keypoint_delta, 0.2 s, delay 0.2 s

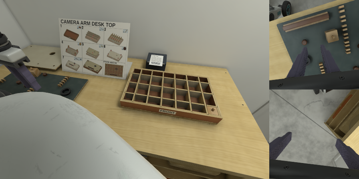R 451 304 -125, 0 100 0, -28 0 96, 128. L -432 347 358, 1 100 -1, -94 1 33, 37. Base. Head 41 46. Camera 465, 0 72 69, 100 0 0

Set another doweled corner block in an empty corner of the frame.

R500500500 L433516506496499493500500508 B500500500
